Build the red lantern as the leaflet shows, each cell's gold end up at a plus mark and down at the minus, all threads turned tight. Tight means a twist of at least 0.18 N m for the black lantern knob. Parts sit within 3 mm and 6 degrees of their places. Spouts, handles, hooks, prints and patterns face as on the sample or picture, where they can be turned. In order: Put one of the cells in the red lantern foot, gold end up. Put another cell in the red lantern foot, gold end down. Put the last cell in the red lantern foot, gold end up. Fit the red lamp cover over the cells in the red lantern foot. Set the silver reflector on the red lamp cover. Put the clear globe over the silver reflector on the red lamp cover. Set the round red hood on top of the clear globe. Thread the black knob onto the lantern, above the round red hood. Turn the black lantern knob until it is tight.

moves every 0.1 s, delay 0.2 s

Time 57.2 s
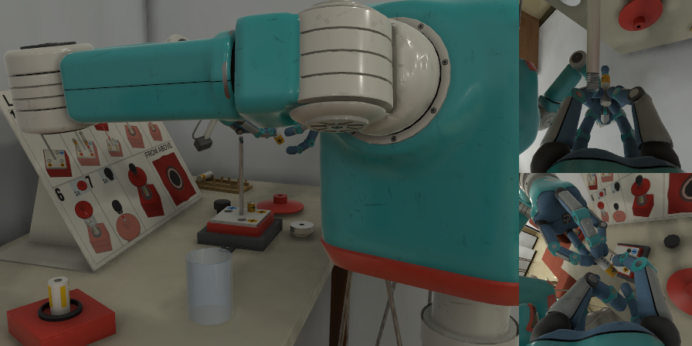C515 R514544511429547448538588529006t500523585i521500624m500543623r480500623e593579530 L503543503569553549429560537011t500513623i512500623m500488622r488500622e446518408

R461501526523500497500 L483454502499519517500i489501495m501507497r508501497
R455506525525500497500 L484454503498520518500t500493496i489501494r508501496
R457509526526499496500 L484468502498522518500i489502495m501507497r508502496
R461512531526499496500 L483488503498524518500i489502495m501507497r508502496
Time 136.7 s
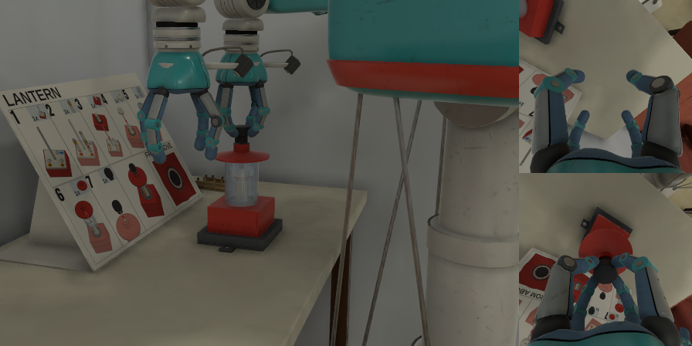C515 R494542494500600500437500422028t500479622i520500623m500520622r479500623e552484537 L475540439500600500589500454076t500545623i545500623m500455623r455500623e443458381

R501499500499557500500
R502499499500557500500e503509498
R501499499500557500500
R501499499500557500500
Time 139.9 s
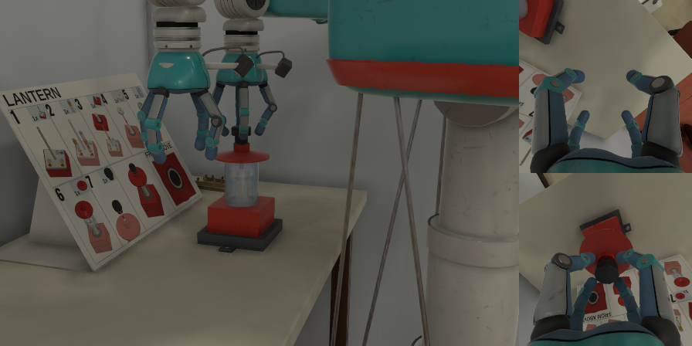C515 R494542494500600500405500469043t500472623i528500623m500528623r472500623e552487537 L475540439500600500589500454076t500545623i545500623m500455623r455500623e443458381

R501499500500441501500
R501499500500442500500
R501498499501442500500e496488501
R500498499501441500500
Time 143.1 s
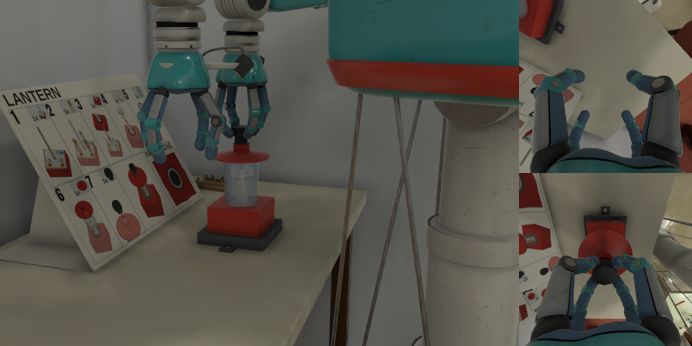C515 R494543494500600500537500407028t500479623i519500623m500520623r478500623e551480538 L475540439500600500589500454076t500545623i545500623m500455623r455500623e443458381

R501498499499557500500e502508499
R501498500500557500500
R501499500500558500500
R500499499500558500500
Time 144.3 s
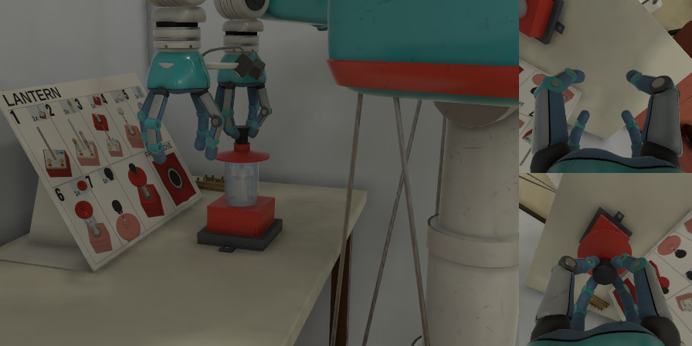C515 R494543494500600500422500563028t500480623i519500623m500520623r478500623e554493535 L475540439500600500589500454076t500545623i545500623m500455623r455500623e443458381

R501499499500558500500
R502499500500558500500
R502498500500555500500i480501489m500482491r521501489e503513493
R501498499500546500500i480501489r521501489
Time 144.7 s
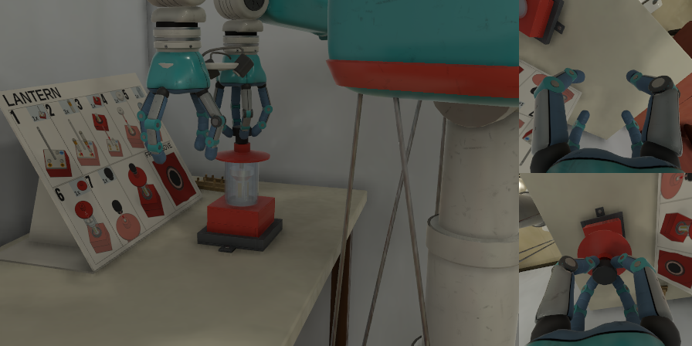C515 R494543494500600500496500600028t500479623i519500623m500520623r478500623e555500531 L475540439500600500589500454076t500545623i545500623m500455623r455500623e443458381

R501499499500533500500i479501489r521501489
R501499499500518500500i480501489r521501489
Ri480502489r521502489
Ri480502489r521502489
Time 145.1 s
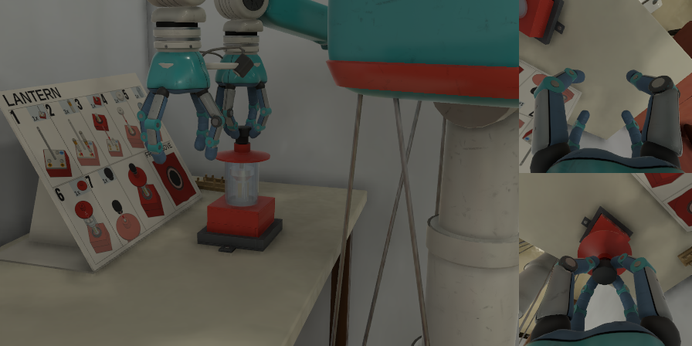C515 R494543494500600500553500585028t500479623i519500623m500520623r478500623e556503529 L475540439500600500589500454076t500545623i545500623m500455623r455500623e443459381

Ri480502489r521502489
Rt500511495i484501493m500486494r516501493
R501498499500497500500t500504498i494500498m500495498r506500498
R501498499500493500500t500499500i501500500m500501500r499500500
R501499499500482500500t500498500i502500500m500502500r498500500
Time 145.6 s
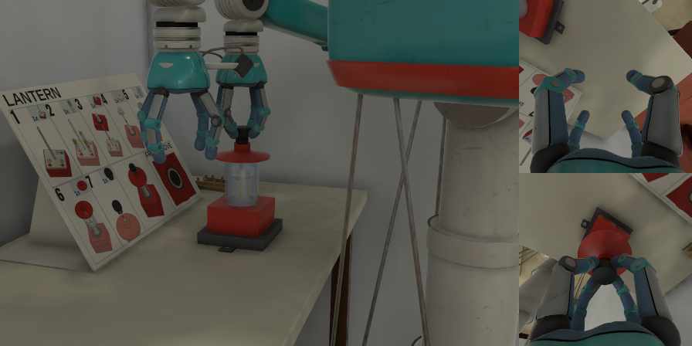C515 R494543494500600500554500584028t500479623i519500623m500521623r478500623e556503529 L475540439500600500589500454076t500545623i545500623m500455623r455500623e443459381

R501499500500471500500t500497500i503500500m500503500r497500500
R501499500500458500500t500496500i503500500m500504500r496500500e498486509
R501498499500447500500t500495500i507500499m500505500r496500500
R501498500500442501500
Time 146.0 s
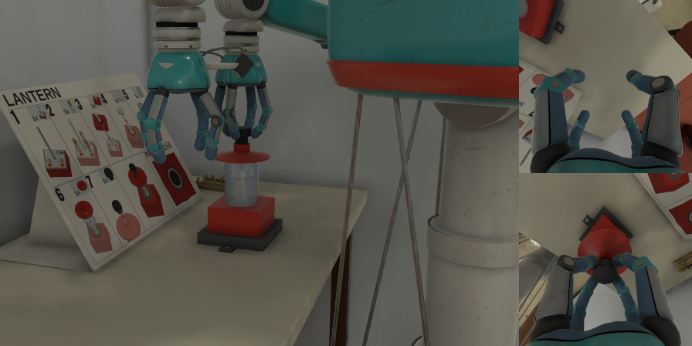C515 R494543494500600500531500595033t500476623i522500624m500523623r476500623e556501530 L475540439500600500589500454076t500545623i545500623m500455623r455500623e443459381

R501499500500442501500t500498500i504500500
R501499500500441500500
R500498499500442500500m500501500
R500498499500442500500
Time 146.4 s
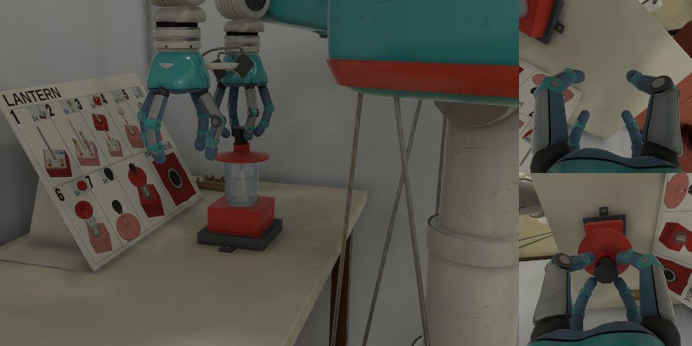C515 R494543494500600500443500583042t500472623i528500623m500527623r472500623e554494535 L475540439500600500589500454076t500545623i545500623m500455623r455500623e443458381

R501499500501442500500
R501499500501441500500
R500499499500442500500
R500498499500442500500
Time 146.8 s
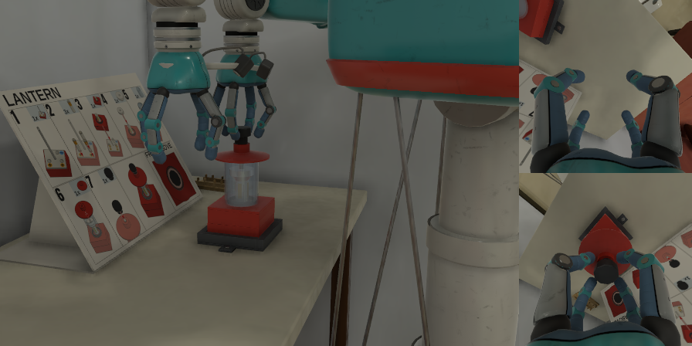C515 R494543494500600501401500511043t500472623i529500623m500528623r472500623e553489536 L475540439500600500589500454076t500545623i545500623m500455623r455500623e443458381

R501498500500441500500e497487504
R501498500500441500500
R501499500500441500500
R501499499500441500500
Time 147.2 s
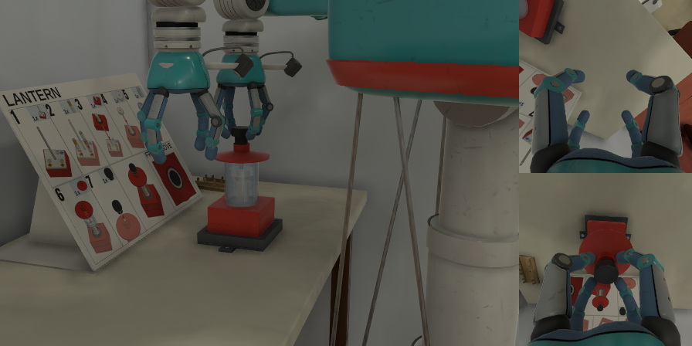C515 R494543494500600500427500431043t500472623i529500623m500528623r472500623e552484538 L475540439500600500589500454076t500545623i545500623m500455623r455500623e443459381

R501499499500442500500
R501498499500441501500
R501498499500441501500
R501499500500441500500
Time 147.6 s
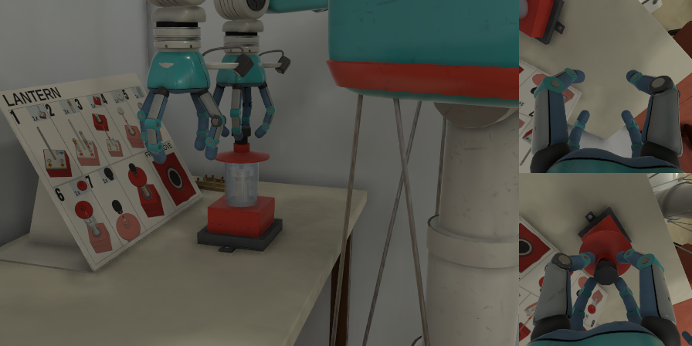C515 R494543494500600500504500400043t500472623i529500623m500528623r472500623e551480538 L475540439500600500589500454076t500545623i545500623m500455623r455500623e443459381

R500499500501442500500
R500499500500442500500
R501498499500441500500e498491500
R501498500500441501500
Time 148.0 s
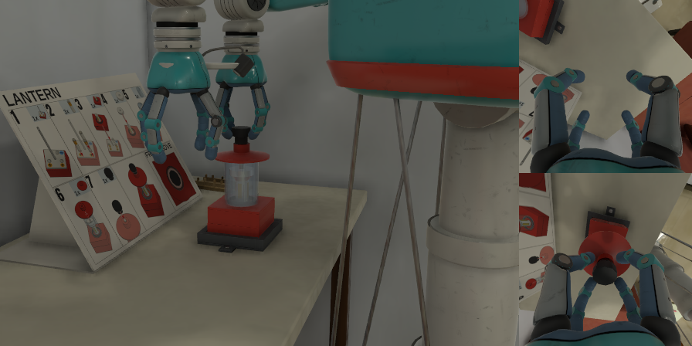C515 R494543494500600500579500439043t500472623i529500623m500528623r472500623e550478538 L475540439500600500589500454076t500545623i545500623m500455623r455500623e443459381

R501499499500443501500
R501499499500454500500
R500498500501466500500
R500498500500482500500
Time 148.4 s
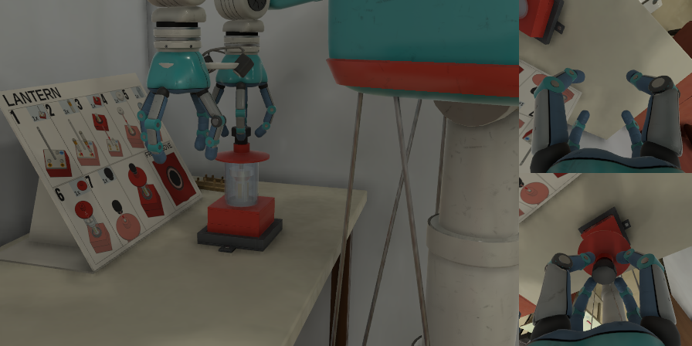C515 R494543494500600500599500517043t500472623i529500623m500528623r472500623e549475538 L475540439500600500589500454076t500545623i545500623m500455623r455500623e443458381

R501499499500494500500
hold
hold
R501498500500502500500t500505500i495500500m500496500r505500500
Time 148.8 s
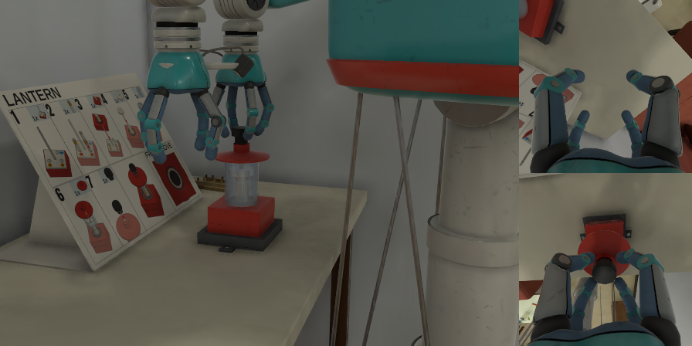C515 R494543494500600500592500539043t500472623i529500623m500528623r472500623e549474538 L475540439500600500589500454076t500545623i545500623m500455623r455500623e443458381

R501498499500505500500m500495500r506500500
R501499499500509500500t500506500i494500500
R500499499500514500500t500506500i494500500m500495500r506500500
R500499500500523500500t500501500i494500500m500495500r506500500
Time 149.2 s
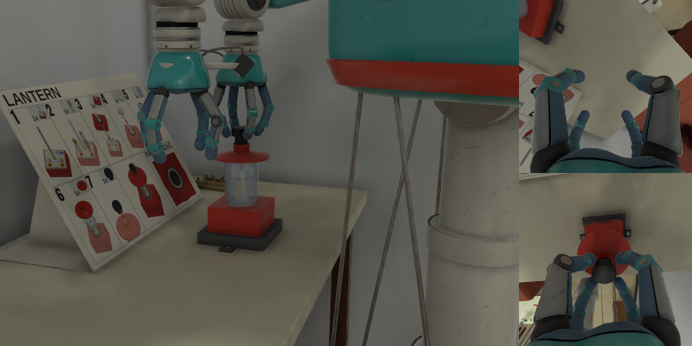C515 R494543494500600500594500534036t500476623i525500623m500525623r476500624e549475538 L475540439500600500589500454076t500545623i545500623m500455623r455500623e443458381

R501499500500534500500i494500499m500495500r501500499e500501500
R501499500500545500500t500504498i496500498m500497499r505500498
R501499500500553500500t500511496i489500495m500491496r513500494
R500499499500556500500t500515493i483500491m500484491r521500490
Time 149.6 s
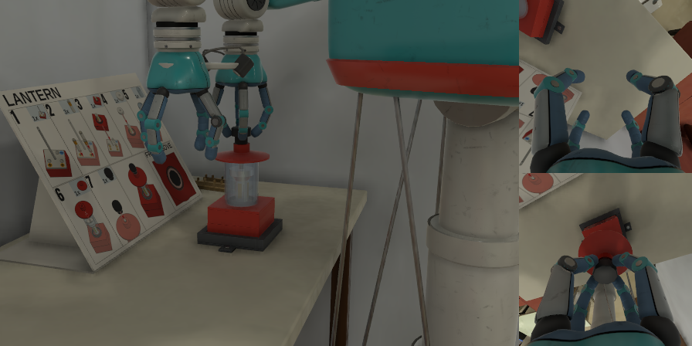C515 R494543493500600500600500503031t500477624i522500624m500522624r478500624e549475538 L475540439500600500589500454076t500545623i545500623m500455623r455500623e443458381

R501499499500557500500t500516493i480500490m500481490r523500489
R501498499500557500500t500515493
R501498499500558500500e502506500
R501498499500558500500
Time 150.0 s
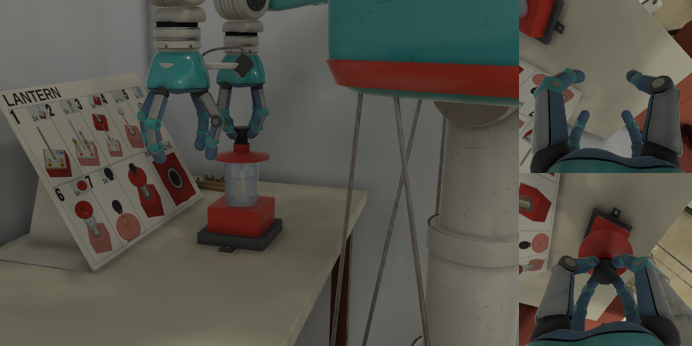C515 R494543494500600500564500423028t500479623i520500623m500520622r479500623e550479538 L475540439500600500589500454076t500545623i545500623m500455623r455500623e443458381

R501498499500558500500
R501498499499557500500e501506499
R501498499499558500500
R501498499500558500500
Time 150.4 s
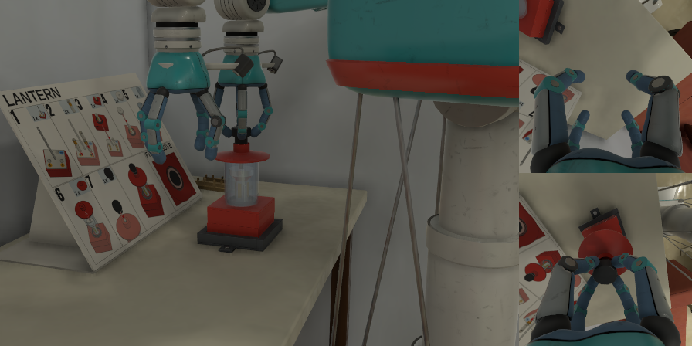C515 R494543494500600500485500401028t500479623i520500623m500520622r479500623e551482538 L475540439500600500589500454076t500545623i545500623m500455623r455500623e443458381

R501498499500557499500
R501498499499557500500
R501499499500557500500
R501498499500558500500e502509498
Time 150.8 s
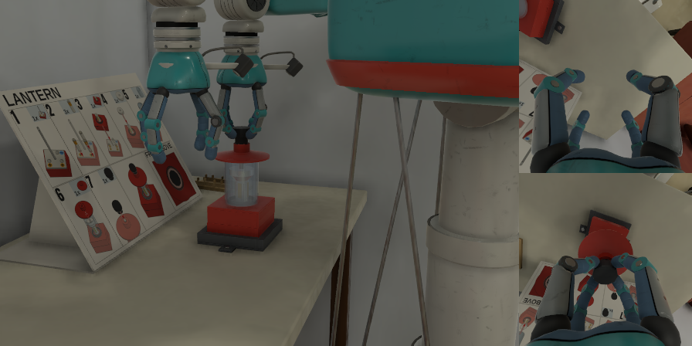C515 R494543494500600500416500445028t500480623i520500623m500520622r479500623e552486537 L475540439500600500589500454076t500545623i545500623m500455623r455500623e443458381

R501498499500558500500
R501499499499557500500
R501498499499558500500
R501498499500557500500
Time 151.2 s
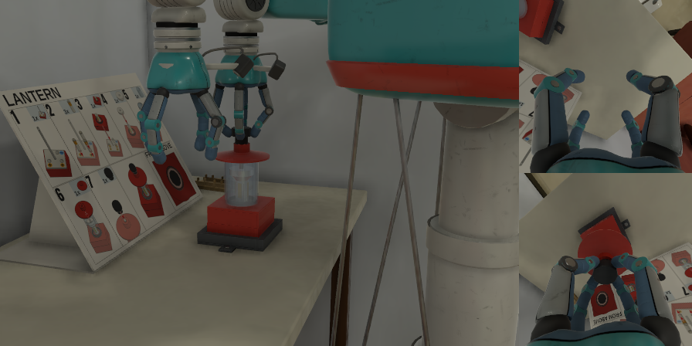C515 R494543494500600501401500516028t500480623i520500623m500521622r479500623e553489536 L475540439500600500589500454076t500545623i545500623m500455623r455500623e443459381

R501499499500557500500e502510495
R501499499500557500500
R501498499500558500500
R501499499500558500500
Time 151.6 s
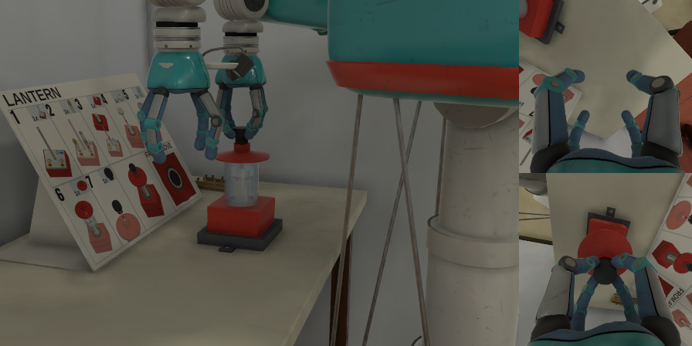C515 R494543494500600500455500589028t500480623i520500623m500521622r479500623e554496533 L475540439500600500589500454076t500545623i545500623m500455623r455500623e443458381

R501499499500556500500
R501498499500546500500i481499491m499482491
R501499499500535500500i481499491m499482491e502507496
R501499499500520500500i481499491m499482491
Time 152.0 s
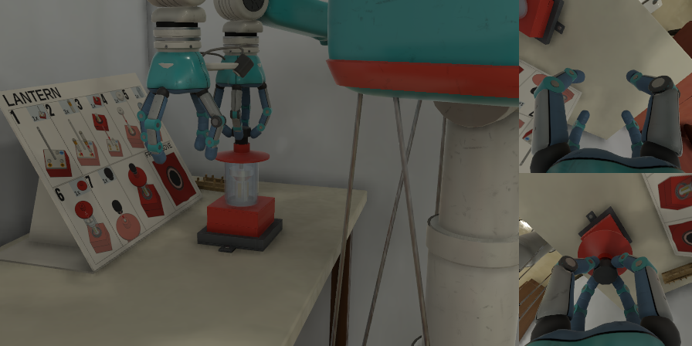C515 R494543494500600500534500594028t500480623i520500623m500520622r479500623e556502530 L475540439500600500589500454076t500545623i545500623m500455623r455500623e443458381

Ri481499491m499481491r521499490
Rm499481491r521499490
Rm499481491r521499490
Rt500511495i485499493m499486493r516499492 Lt500504500i504500500m500495500r496500500
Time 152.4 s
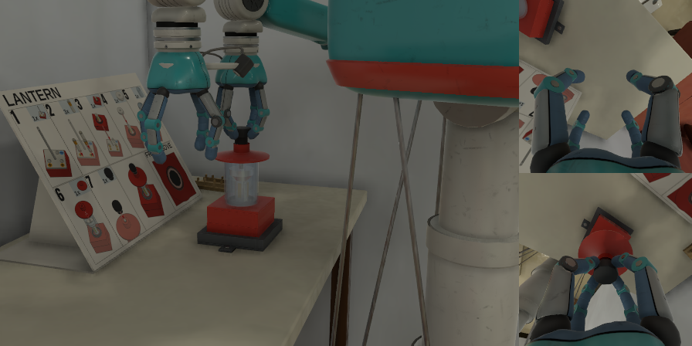C515 R494543494500600500554500584028t500480623i521500623m500521623r480500623e556502530 L475540439500600500589500454076t500545623i545500623m500455623r455500623e443458381

R501498499t500504499i495500498m500495498r506500498 Lt500512500i513500500m500487500r487500500
Rt500499500i501500500m500501500r499500500 Lt500521500i521500500m500479500r479500500
Rt500498500i502500500m500502500r498500500 Lt500523500i524500500m500476500r476500500
Rt500497500i502500500m500502500r496500500 Lt500517499
Rt500496500i503500500m500503500r496500500 Lt500508499
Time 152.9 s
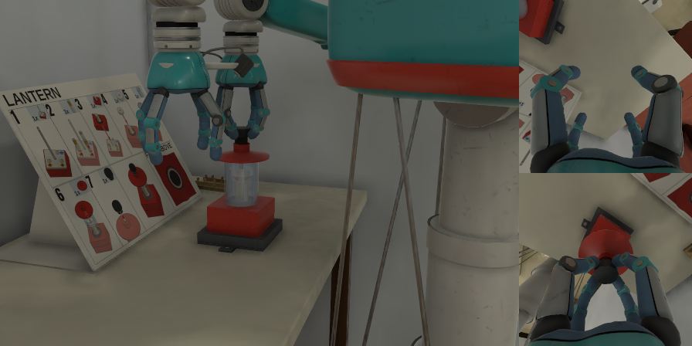C515 R494543494500600500554500584031t500478623i523500624m500523623r479500623e556502530 L475540439500600500589500454108t500561624i560500624m500440624r440500624e443458381

Rt500488500i512500499m500512500r488500500 Lm500498500
Rt500481500i519500499m500519500r481500500
Rt500476500i525500500m500525500r475500500
Rt500474500i527500500m500528500r472500500
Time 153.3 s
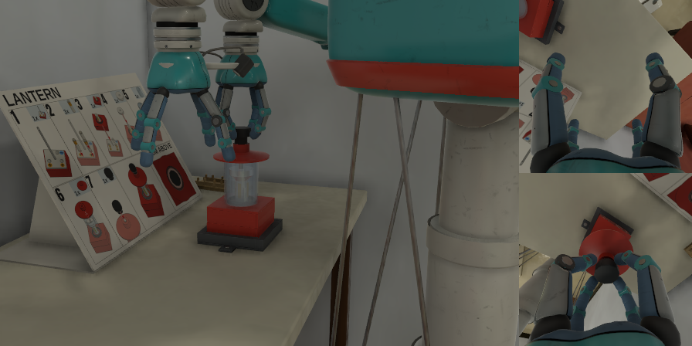C515 R494543493500600500555500584046t500470623i530500623m500529623r471500623e556502530 L475540439500600500589500454126t500573623i573500623m500427623r427500623e443458381

Rt500472500i528500500m500529500r471500500
Rt500479500i524500499m500524499r475500499
Rm500515499
Rt500493499
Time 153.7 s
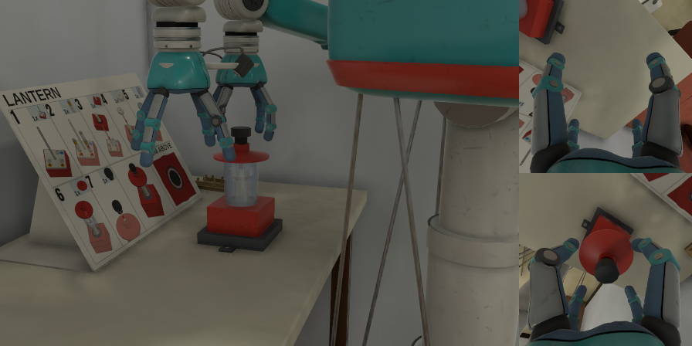C515 R494543493500600500555500584112t500437624i561500624m500562624r439500625e556502530 L475540439500600500589500454126t500573623i573500623m500427623r427500623e443458381

hold
hold
R501497500
R501490500
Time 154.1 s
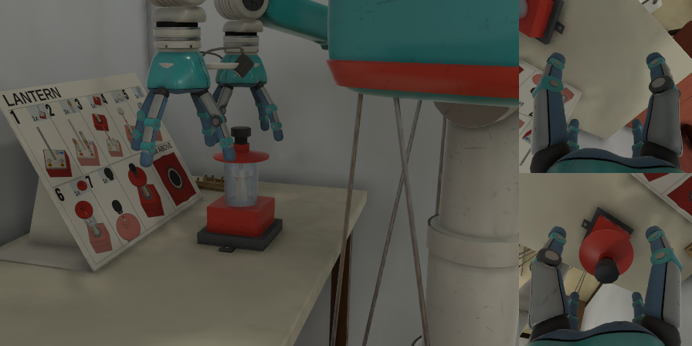C515 R494543493500600500555500584126t500427623i573500623m500573623r427500623e556502530 L475540439500600500589500454126t500573623i573500623m500427623r427500623e443458381

R500480500
R500469499
R500462499
R501464500e492479507
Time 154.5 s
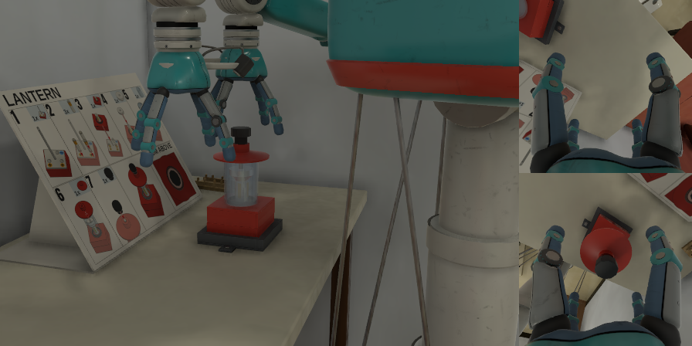C515 R494539494500600500555500584126t500427623i573500623m500573623r427500623e555501530 L475540439500600500589500454126t500573623i573500623m500427623r427500623e443458381

R501471500e493476509
R501482500e496484506
hold
hold
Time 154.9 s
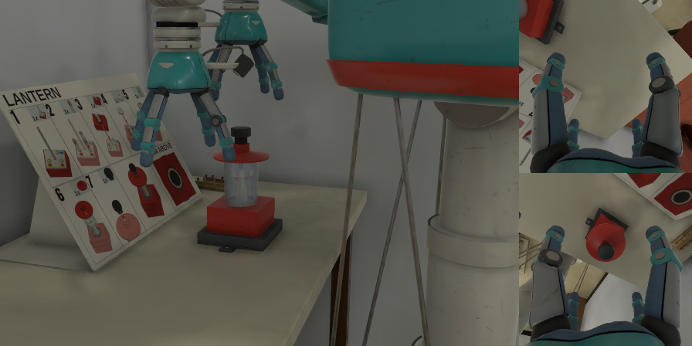C515 R494525494500600500555500584126t500427623i573500623m500573623r427500623e552493533 L475540439500600500589500454126t500573623i573500623m500427623r427500623e443458381

R500499499
hold
hold
hold
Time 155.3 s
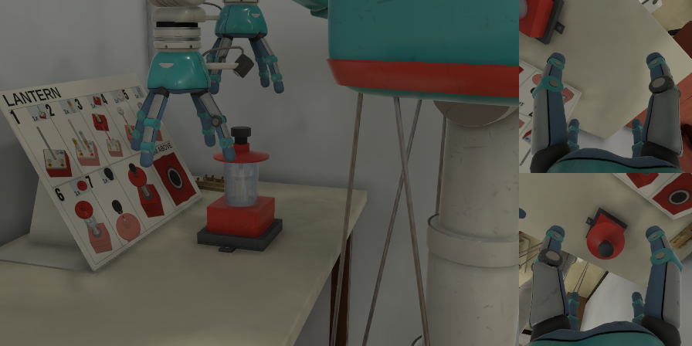C515 R494524494500600500555500584126t500427623i573500623m500573623r427500623e551491533 L475540439500600500589500454126t500573623i573500623m500427623r427500623e443458381

hold
hold
hold
hold
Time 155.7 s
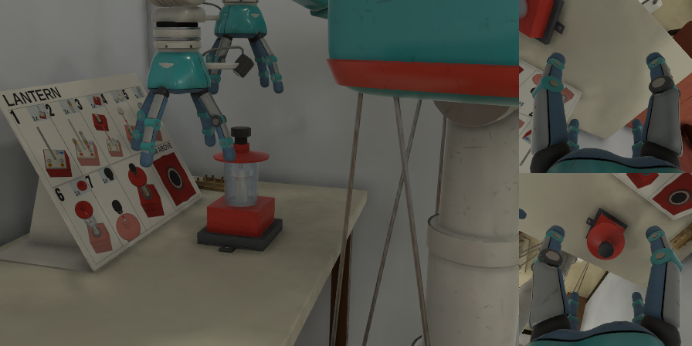C515 R494524494500600500555500584126t500427623i573500623m500573623r427500623e551491533 L475540439500600500589500454126t500573623i573500623m500427623r427500623e443458381

done
